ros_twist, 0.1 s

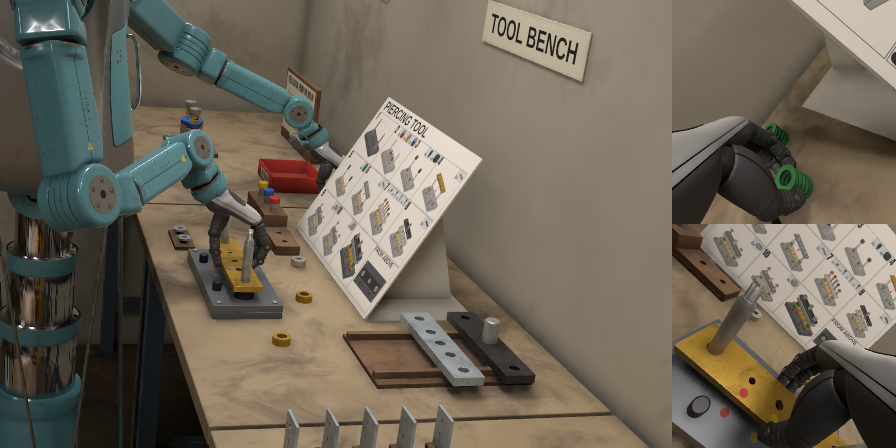R 345 -54 874, -1 -1 -100, 98 20 -1, 44, tips 14 17 125, 23 76 125, 6 77 125. L 560 433 851, 0 0 -100, -100 4 0, 22, tips 15 -29 124, 24 -66 125, 7 -66 125. Base. Camera 325 -1789 1520, 10 95 -31, 99 -7 12

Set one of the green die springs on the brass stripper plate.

right_twist: {linear: {x: 0.003, y: 0.001, z: -0.015}, angular: {x: 0.00, y: 0.00, z: 0.00}}
right_gripper: {position: 0.029}
right_thumb: {thumb_x: -0.009, thumb_y: -0.105, thumb_z: 0.031}
right_index: {index_x: 0.006, index_y: 0.049, index_z: 0.014}
right_middle: {middle_x: 0.002, middle_y: 0.050, middle_z: 0.015}
left_twist: {linear: {x: -0.031, y: -0.022, z: 0.043}, angular: {x: -0.02, y: -0.03, z: -0.02}}
left_gripper: {position: 0.007}
left_thumb: {thumb_x: 0.000, thumb_y: 0.000, thumb_z: 0.000}
left_index: {index_x: 0.000, index_y: 0.000, index_z: 0.000}
left_middle: {middle_x: 0.000, middle_y: 0.011, middle_z: 0.001}
cmd_vel: {linear: {x: 0.000, y: 0.000}, angular: {z: 0.00}}
